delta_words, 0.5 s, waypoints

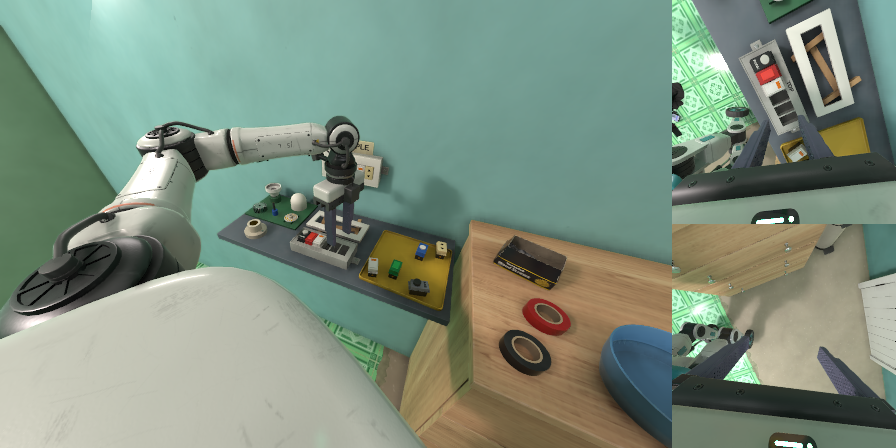R 503 278 -363, 0 100 0, 60 0 -80, 128. L 9 392 457, -1 100 0, 66 0 75, 52. Base. Head 53 38. Camera 1342, 0 61 79, 100 0 0

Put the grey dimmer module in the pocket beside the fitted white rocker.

R right 0 L right 114 down 1 near 70 cw 37 B500500500 E500500
